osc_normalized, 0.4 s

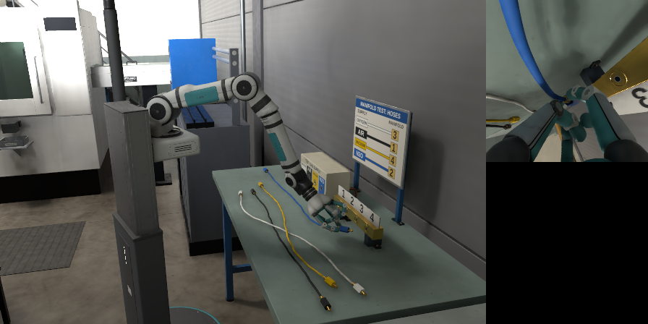R 512 -552 62, 26 -71 -66, 21 -62 76, 38, tips 0 28 100, 10 -2 144, 16 21 108, -16 22 108, -13 -2 145. Base. Camera -529 -1546 776, 50 81 -30, 84 -53 -2

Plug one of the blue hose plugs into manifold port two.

[-0.052, 0.071, 0.086, 0.012, 0.034, 0.414, 0.51, 0.000, 0.000, 0.000, 0.000, 0.000, 0.000, 0.000, 0.000, 0.000, 0.000, 0.000, 0.000, 0.000, 0.000, 0.000, 0.000, 0.000, 0.000]
